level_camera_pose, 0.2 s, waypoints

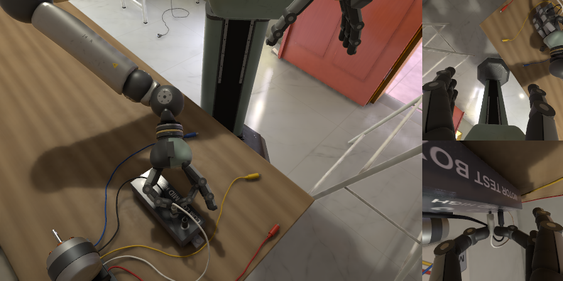R -35 563 261, 13 45 -88, 99 -1 14, 6, tips 0 -14 129, 23 78 145, 0 10 131, -23 78 145. L 212 288 484, 0 100 0, -100 0 -7, 126, tips 0 76 145, 23 -74 147, 0 -74 147, -23 -74 147. Base. Camera 634, 6 78 62, 100 -7 0
R491641315513545412599499514006t500500500i500500500m500500500r500500500 L553572371500600500400500493126t500500500i500500500m500500500r500500500 B500500500

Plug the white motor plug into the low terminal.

R491643315513546412599499514000t500517488m500475480
